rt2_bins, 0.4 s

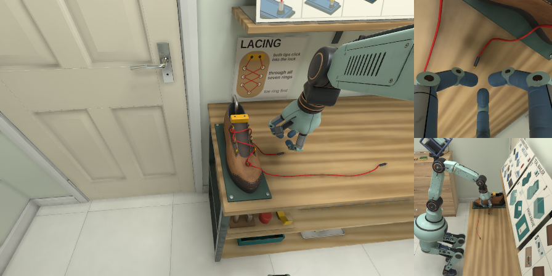R 462 -70 898, 19 0 -98, 98 1 19, 18, tips 0 -17 132, 15 8 132, -15 9 133. Base. Head -5 46. Camera 91 203 1305, 70 -6 -72, -8 -100 0

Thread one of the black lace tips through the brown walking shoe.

0 120 92 125 111 145 178 224 128 128 128 128 128 128 128 128 128 128 128 128 128 128
